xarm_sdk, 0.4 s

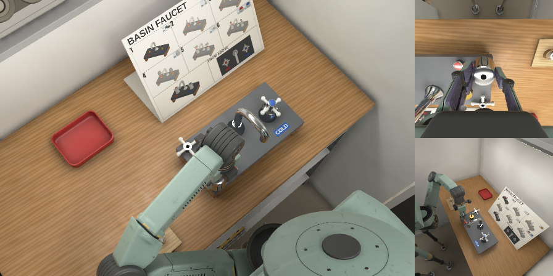R 468 -42 115, 0 0 -100, -1 100 0, 45. Base. Camera 222 269 1328, 27 -28 -92, -64 -77 5
arm.set_servo_cartesian([468.4, -41.8, 115.2, 180.0, -0.2, -179.6])
arm.set_gripper_position(317)
base.move(0.0, 0.0, 0.0)

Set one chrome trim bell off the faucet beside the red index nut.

arm.set_servo_cartesian([468.1, -42.4, 105.2, 180.0, -0.1, -179.6])
arm.set_gripper_position(249)
